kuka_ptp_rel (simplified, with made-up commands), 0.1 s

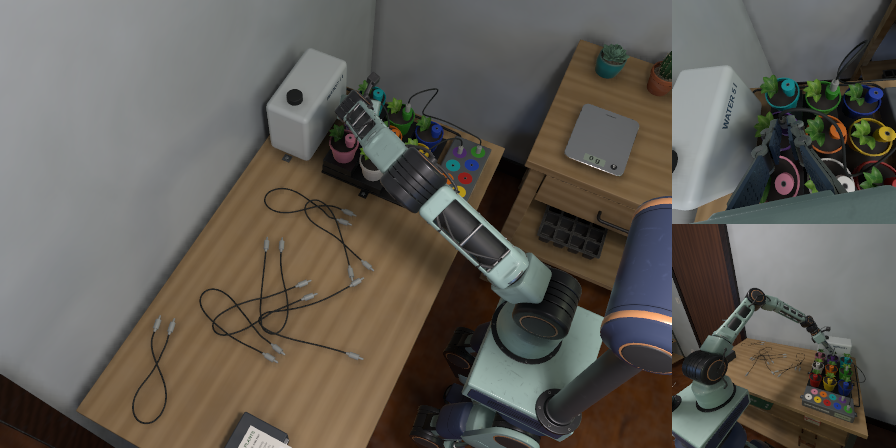R joints 0 55 -40 81 -1 26 58, 610 -414 185, 18 -62 -76, -97 -25 -2, 12. Torso joints 401. Base. Camera 179 608 1511, 22 -44 -87, -89 -46 0

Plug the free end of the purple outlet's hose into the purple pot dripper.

PTP_REL {A1 0.86, A2 0.61, A3 0.92, A4 -0.68, A5 0.28, A6 0.35, A7 -0.45}
GRIP(0.0)
